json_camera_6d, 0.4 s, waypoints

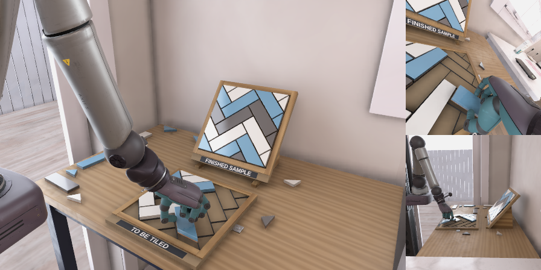R -40 199 711, 0 91 41, 98 -8 17, 21, tips 17 21 107, 17 70 108, 7 45 63, -10 42 56, -22 42 51. Base. Camera 501, 0 -92 -40
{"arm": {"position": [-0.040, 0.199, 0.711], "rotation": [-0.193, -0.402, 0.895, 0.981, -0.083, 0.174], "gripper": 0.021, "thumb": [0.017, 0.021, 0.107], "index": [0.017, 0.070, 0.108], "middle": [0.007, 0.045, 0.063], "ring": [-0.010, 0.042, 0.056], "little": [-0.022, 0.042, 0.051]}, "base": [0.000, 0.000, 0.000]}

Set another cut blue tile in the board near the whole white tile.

{"arm": {"position": [-0.040, 0.216, 0.718], "rotation": [-0.193, -0.402, 0.895, 0.981, -0.083, 0.174], "gripper": 0.006, "thumb": [0.016, 0.029, 0.105], "index": [0.018, 0.061, 0.105], "middle": [0.007, 0.044, 0.064], "ring": [-0.010, 0.042, 0.057], "little": [-0.021, 0.041, 0.051]}, "base": [-0.001, 0.000, 0.000]}
